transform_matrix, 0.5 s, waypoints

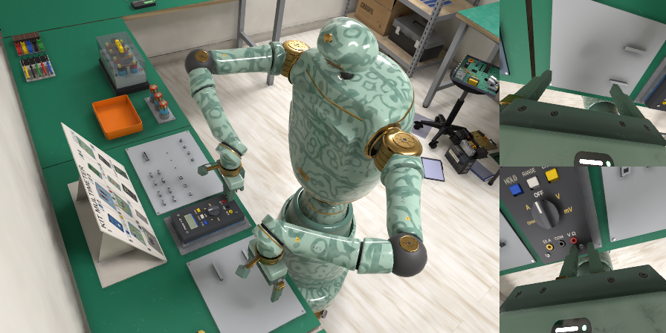R 414 -53 862, 0 0 -100, -9 -100 0, 19. L 497 278 927, 0 0 -100, -4 -100 0, 110. Base. Camera 880 688 1953, -40 -55 -73, -85 52 8
right matrix: 0.996 -0.087 -0.001 0.414 -0.087 -0.996 0.000 -0.053 -0.001 0.000 -1.000 0.862; gripper: 0.019
left matrix: 0.999 -0.041 -0.004 0.497 -0.041 -0.999 -0.001 0.278 -0.003 0.001 -1.000 0.927; gripper: 0.110
base: 0.000 0.000 0.000

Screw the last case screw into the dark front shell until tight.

right matrix: 0.604 0.797 -0.002 0.416 0.797 -0.604 0.000 -0.058 -0.001 -0.002 -1.000 0.862
left matrix: 0.999 -0.033 0.003 0.497 -0.033 -0.999 0.001 0.278 0.003 -0.001 -1.000 0.927
